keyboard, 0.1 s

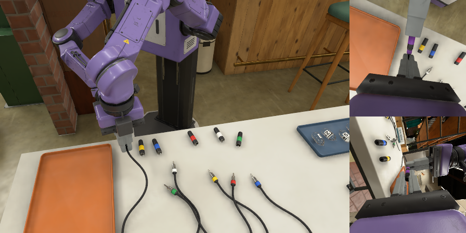R -143 463 460, 40 0 -92, 0 -100 0, 13. L -114 456 395, 0 100 1, 92 0 38, 4. Camera 524, 1 67 74, 100 -1 0

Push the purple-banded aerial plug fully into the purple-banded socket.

R> x12 L> x4
